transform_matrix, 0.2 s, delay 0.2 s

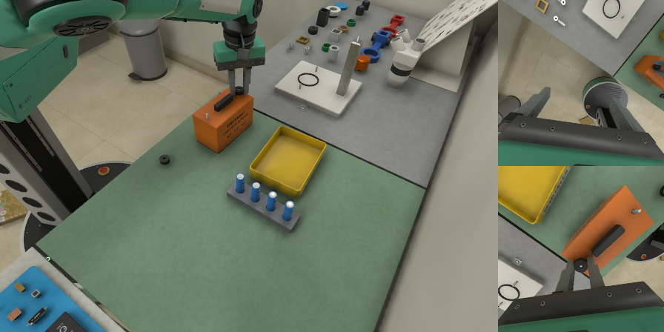R 551 125 107, 0 -1 -100, -89 -46 1, 24. L 479 403 305, 0 0 -100, 0 -100 0, 110. Camera 686 -494 582, -10 62 -78, 98 19 3
right matrix: 0.457 -0.889 -0.003 0.551 -0.889 -0.457 -0.007 0.125 0.004 0.006 -1.000 0.107; gripper: 0.024
left matrix: 1.000 0.000 -0.002 0.479 0.000 -1.000 -0.003 0.403 -0.002 0.003 -1.000 0.305; gripper: 0.110

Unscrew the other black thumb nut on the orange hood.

right matrix: 0.541 -0.841 -0.009 0.551 -0.841 -0.541 -0.001 0.125 -0.004 0.008 -1.000 0.106; gripper: 0.014
left matrix: 1.000 0.000 -0.002 0.479 0.000 -1.000 -0.003 0.404 -0.002 0.003 -1.000 0.305
